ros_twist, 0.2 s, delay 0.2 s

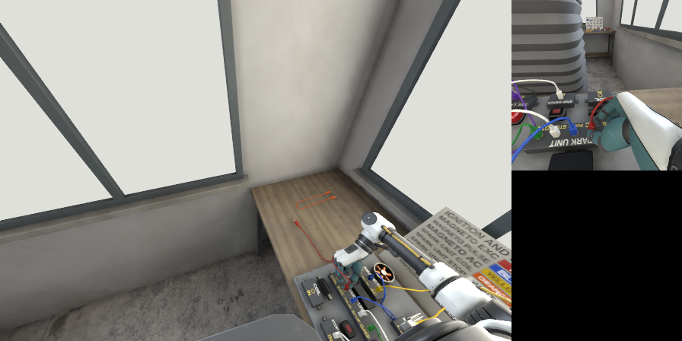R 206 -387 57, -56 23 -80, 32 95 5, 0, tips 17 36 124, 16 57 125, 7 45 63, -10 43 56, -22 42 51. Base. Camera 83 -39 738, 75 -19 -63, -25 -97 -1

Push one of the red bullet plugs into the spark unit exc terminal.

twist: {linear: {x: -0.002, y: 0.001, z: -0.002}, angular: {x: 0.00, y: 0.00, z: 0.00}}
gripper: {position: 0.000}
thumb: {thumb_x: 0.003, thumb_y: 0.017, thumb_z: -0.013}
index: {index_x: 0.004, index_y: -0.017, index_z: -0.018}
middle: {middle_x: 0.000, middle_y: 0.000, middle_z: 0.000}
ring: {ring_x: 0.000, ring_y: 0.000, ring_z: 0.000}
little: {little_x: 0.000, little_y: 0.000, little_z: 0.000}
cmd_vel: {linear: {x: 0.000, y: 0.000}, angular: {z: 0.00}}
